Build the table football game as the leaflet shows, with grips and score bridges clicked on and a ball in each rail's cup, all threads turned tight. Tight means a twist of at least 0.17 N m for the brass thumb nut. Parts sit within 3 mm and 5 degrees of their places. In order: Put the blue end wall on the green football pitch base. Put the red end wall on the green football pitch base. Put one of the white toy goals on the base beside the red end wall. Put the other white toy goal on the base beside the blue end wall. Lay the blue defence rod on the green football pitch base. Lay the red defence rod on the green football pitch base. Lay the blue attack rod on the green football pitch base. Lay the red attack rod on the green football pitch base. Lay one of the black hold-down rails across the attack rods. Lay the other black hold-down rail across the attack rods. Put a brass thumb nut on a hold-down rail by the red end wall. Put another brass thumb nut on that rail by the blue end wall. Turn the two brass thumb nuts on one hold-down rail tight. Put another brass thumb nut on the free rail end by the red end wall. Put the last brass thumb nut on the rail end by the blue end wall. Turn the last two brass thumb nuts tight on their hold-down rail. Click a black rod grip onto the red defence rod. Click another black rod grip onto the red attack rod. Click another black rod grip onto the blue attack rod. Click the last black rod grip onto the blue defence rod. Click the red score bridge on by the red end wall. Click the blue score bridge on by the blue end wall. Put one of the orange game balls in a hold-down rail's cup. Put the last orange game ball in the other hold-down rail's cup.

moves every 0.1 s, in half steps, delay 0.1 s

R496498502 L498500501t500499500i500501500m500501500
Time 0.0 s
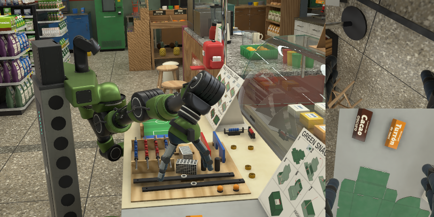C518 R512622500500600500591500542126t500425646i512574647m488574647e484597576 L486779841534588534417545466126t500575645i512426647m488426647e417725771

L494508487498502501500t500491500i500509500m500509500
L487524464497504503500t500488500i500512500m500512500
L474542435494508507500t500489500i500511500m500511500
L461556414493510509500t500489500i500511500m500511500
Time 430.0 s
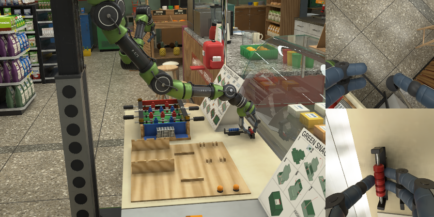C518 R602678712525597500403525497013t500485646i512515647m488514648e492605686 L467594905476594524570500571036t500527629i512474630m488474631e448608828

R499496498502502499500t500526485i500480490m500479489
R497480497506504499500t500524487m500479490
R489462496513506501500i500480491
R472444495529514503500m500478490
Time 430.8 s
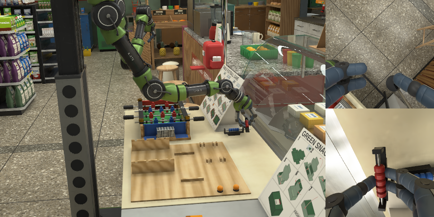C518 R596667712524595522404520517009t500488644i512514646m488514646e481612681 L467594905476594524570500571036t500527629i512474630m488474631e448608828

R415448519581542515500
R417454525582542519500
R418460531581542522500
R420464537580542524500
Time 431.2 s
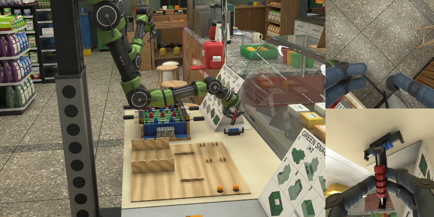C518 R581657716527577558411496546009t500488644i512514646m488514646e465619675 L467594905476594524570500571036t500527629i512474630m488474631e448608828

R422468540579540527500
R421470545576540530500
R422474547575540533500
R423476553574542536500
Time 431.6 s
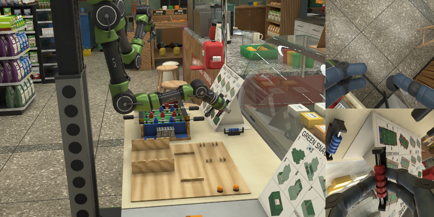C518 R567650724535547581429457556009t500488644i512514646m488514646e450622672 L467594905476594524570500571036t500527629i512474630m488474631e448608828

R424480557575542537500t500522489i500479490
R426482560572542541500
R427484562571542543500
R427486564568542547500
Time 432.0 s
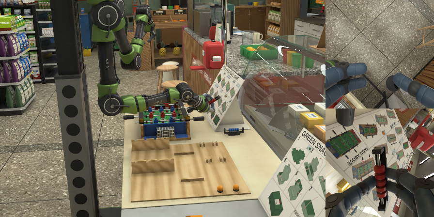C518 R554646735550519585457420543009t500488644i512514646m488514646e436623669 L467594905476594524570500571036t500527629i512474630m488474631e449608828

R429486568566542548500
R428488570563542551500
R430490574562540554500
R430492576560540557500
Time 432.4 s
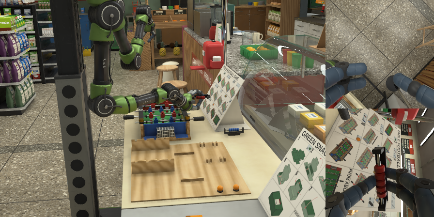C518 R541643747568504573492401513009t500488644i512514646m488514646e428622663 L467594905476594524570500571036t500527629i512474630m488474631e449608828

R433494577557540561500
R434494579554540564500
R435496581552542565500
R435498582548542566500
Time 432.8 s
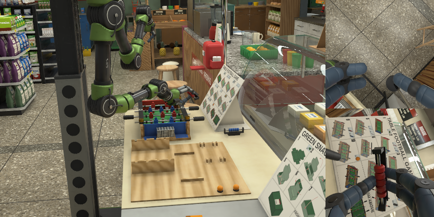C518 R529642760583510555527407475009t500488644i512514646m488514646e431622660 L467594905476594524570500571036t500527629i512474630m488474631e449608828

R436500584545540570500
R437500586542540571500
R437502586541540574500
R440504587537540576500
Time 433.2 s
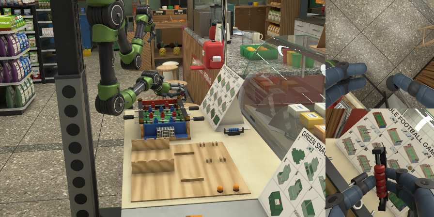C518 R518643775586533538550436442009t500488644i512514646m488514646e438623668 L467594905476594524570500571036t500527629i512474630m488474631e449608828

R440506587533540577500
R442510588529538577500
R443512590525538578500
R445514589522538582500
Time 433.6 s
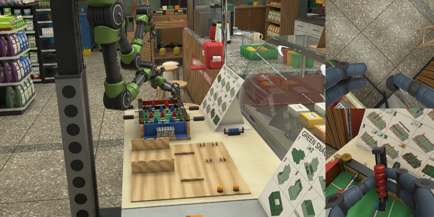C518 R507645791572564528553475419009t500488644i512514646m488514646e445622683 L467594905476594524570500571036t500527629i512474630m488474631e449608828

R446516587519538583500
R447520584515536581500
R451524578511534576500
R459526566509530566500
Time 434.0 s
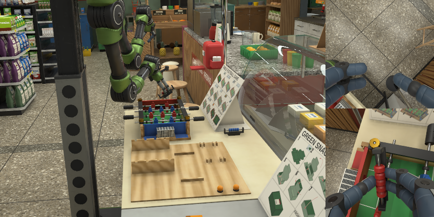C518 R497649807538590523536509407009t500488644i512514646m488514646e451618699 L467594905476594524570500571036t500527629i512474630m488474631e449608827

R466526552507526556500
R475524537504518544500
R482522523503512532500
R490514511501508517500
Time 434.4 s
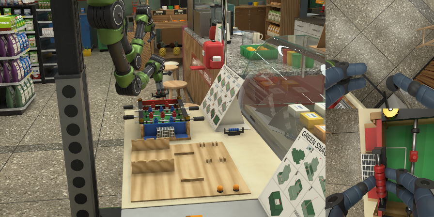C518 R489654818507597522514521403009t500488644i512514646m488514646e455613708 L467594905476594524570500571036t500527629i512474630m488474631e449608827

hold
Rt500521490i500478489m500477489
hold
hold
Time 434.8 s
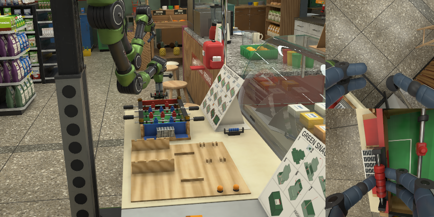C518 R488656820500598522509522403009t500488644i512514646m488514646e456612710 L467594905476594524570500571036t500527629i512474630m488474631e449608827

R499502498
R498504501498498501500
R498508501494498502500
R498508501494500502500
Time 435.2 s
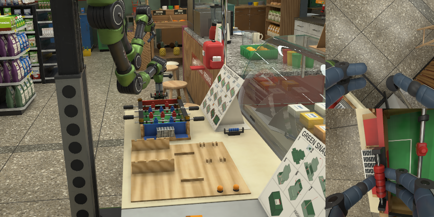C518 R488657820500598522509522403009t500487644i512514646m488513646e456612710 L467594905476594524570500571036t500527629i512474630m488474631e449608827

R498508501494500502500
R498506501
R499506498
R498508496
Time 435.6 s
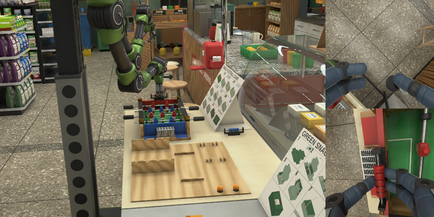C518 R488658820498598519509519402009t500487644i512514646m488513646e457611712 L467594905476594524570500571036t500527629i512474630m488474631e449608827

hold
hold
hold
R499504498
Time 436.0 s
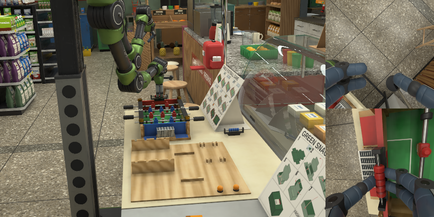C518 R488660820498598519510519402009t500487644i512514646m488513646e457611712 L467594905476594524570500571036t500527629i512474630m488474631e449608827

R499508498
R499510498
R497508499
R497508499
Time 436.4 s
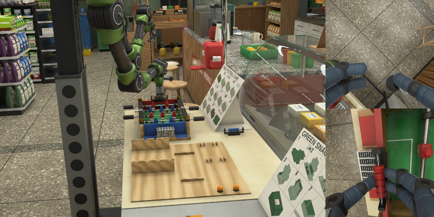C518 R488661820498598518509519402009t500487644i512514646m488513646e457611712 L467594905476594524570500571036t500527629i512474630m488474631e449608827

R498510496
R498514496
R498518496
R498520496
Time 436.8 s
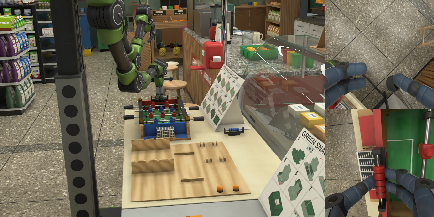C518 R488662820499598519510519402009t500487644i512513645m488513646e457611712 L467594905476594524570500571036t500527629i512474630m488474631e449608827

R498522496
R499520498i500480491m500480491
Rt500525487i500482493m500481492
hold
hold
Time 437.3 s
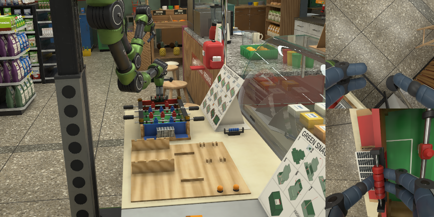C518 R488662820499598519509519402009t500486644i512512645m488512645e457611713 L467594904476594524570500571036t500527629i512474630m488474631e449608827

R499510498
R499502498t500519491i500487495m500485495
R499500498t500507497i500495498m500495498
R498500496502500499500t500499500i500501500m500501500
Rt500498500i500502500m500502500
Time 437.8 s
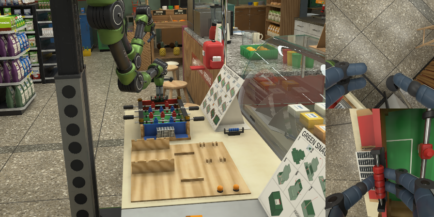C518 R488662820498598518509518402009t500486645i512513645m488512645e457611713 L467594905476594524570500571036t500527629i512474630m488474631e449608828

Rt500497500i500503500m500503500
Rt500496500i500504500m500504500
Rt500495501i500505501m500506501
hold
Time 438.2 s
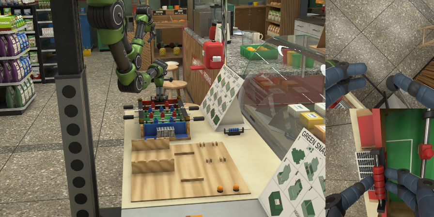C518 R488662820499598519509519402016t500482645i512516645m488516645e457611712 L467594905476594524570500571036t500527629i512474630m488474631e449608828

Rt500497500i500503501
Rm500502501
Rt500499500
hold
Ri500501500
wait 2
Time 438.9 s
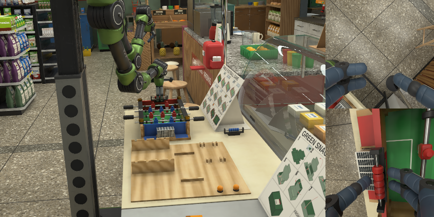C518 R488662820499598519509519402026t500478645i512521646m488521647e457611712 L467594905476594524570500571036t500527629i512474630m488474631e449608827

R498486496
R499474494
R504464485
R512464473t500499500i500501500m500501500
R524466459497500499500
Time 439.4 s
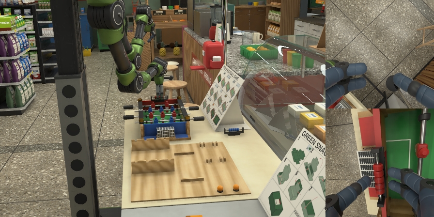C518 R489659819499598519510519402026t500478645i512521646m488521647e457612711 L467594905476594524570500571036t500527629i512474630m488474631e449608827

R532472449
R541476439
R548480429498500501500
R555484420
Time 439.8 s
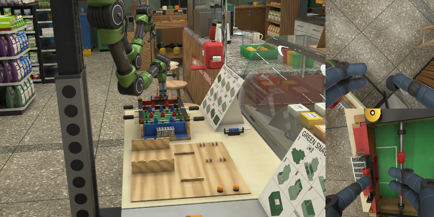C518 R494654811499598518509518402028t500477646i512522646m488522647e458614707 L467594905476594524570500571036t500527629i512474630m488474631e449608827

R560486413496500500500
R564488407
R570490400496500500500
R577494391496500500500
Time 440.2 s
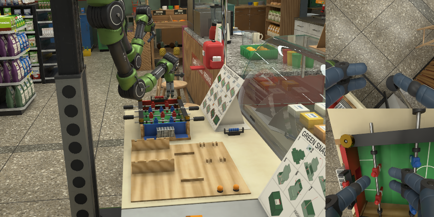C518 R505651796499599517510517402028t500477646i512522646m488522647e460616699 L467594905476594524570500571036t500527629i512474630m488474631e449608828

R583496384496500500500
R587498379496500500500
R588502377496500500500
R591504378496500500500
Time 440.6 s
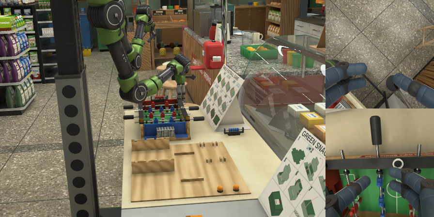C518 R520650776499599515509515402028t500477646i512522646m488522647e462618692 L467594905476594524570500571036t500527629i512474630m488474631e449608828

R591506378496500500500
R591506382493500499500
R587508388
R583510394493500499500
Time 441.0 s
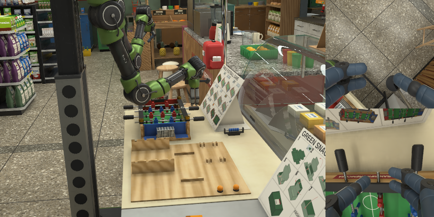C518 R537651755499599512510512401028t500477646i512522646m488522647e467617687 L467594905476594524570500571036t500527629i512474630m488474631e448608828

R581512400
R580512407496500500500
R576514415496500500500
R571516423493502499500
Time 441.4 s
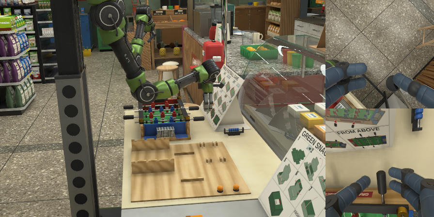C518 R552654737499600509510510401028t500477646i512522646m488522647e475615684 L467594905476594524570500571036t500527629i512474630m488474631e448608828

R569516429
R566518437495500498500
R563518444496500500500
R562520456494500501500
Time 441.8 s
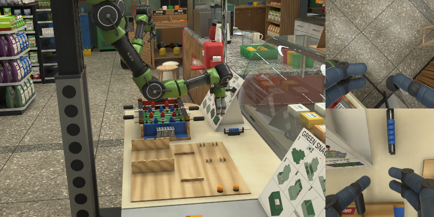C518 R566657724500600506509506401028t500477646i512522646m488522647e484611681 L467594905476594524570500571036t500527629i512474630m488474631e448608828

R557522465493500499500
R552524475
R545526487495500498500
R536528502
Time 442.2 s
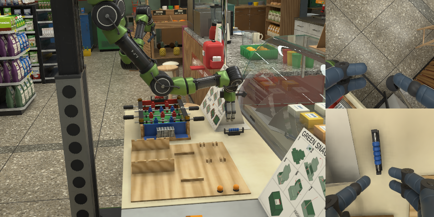C518 R577661718499600503509503400028t500477646i512522646m488522647e494605681 L467594905476594524570500571036t500527629i512474630m488474631e448608828

R524528511495500498500
R514526513
R506522513
R501514508
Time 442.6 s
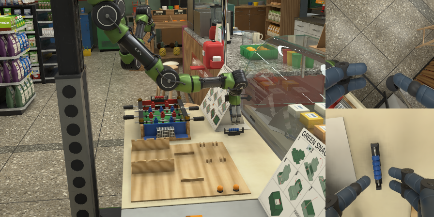C518 R582667719500600500509500400028t500477646i512522646m488522647e500600683 L467594905476594524570500571036t500527629i512474630m488474631e448608828

hold
hold
hold
R497512497
R498524496
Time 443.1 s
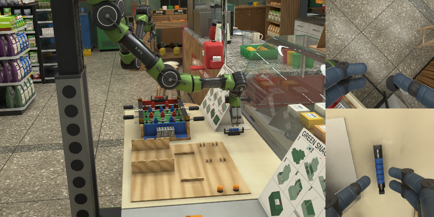C518 R583669720500600500509500400028t500477646i512522646m488522647e501599684 L467594905476594524570500571036t500527629i512474630m488474631e448608828

R498534496
R498536496t500504500i500496500m500495500
R497532499502500499500t500505500m500494500
R497524499t500505500i500496500
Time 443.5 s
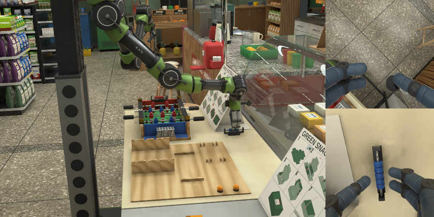C518 R583674720500600500509500400026t500478646i512521646m488521647e502598684 L467594905476594524570500571036t500527629i512474630m488474631e448608828

R499514498t500505500i500496500m500494500
Rt500505500i500496500m500494500
Rt500505500i500496500m500494500
R497498497t500499500i500496500m500499499
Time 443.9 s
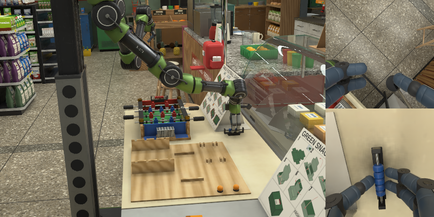C518 R583678720500600500509500400014t500484646i512516646m488514647e503597684 L467594905476594524570500571036t500527629i512474630m488474631e448608828

Rt500502499i500499500m500497499
Rt500512495i500493497m500490496
Rt500522490i500486494m500483493
R497496499t500528485i500481491m500477489
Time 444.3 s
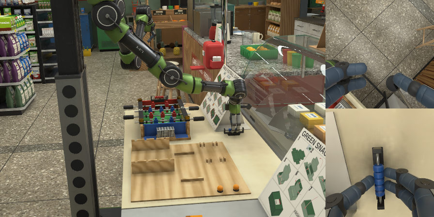C518 R583678720500600500509500400012t500485645i512514646m488513647e503597684 L467594905476594524570500571036t500527629i512474630m488474631e448608828

R496478495t500526486i500481491
R489458490i500480491
R465442474
R433436461t500524487
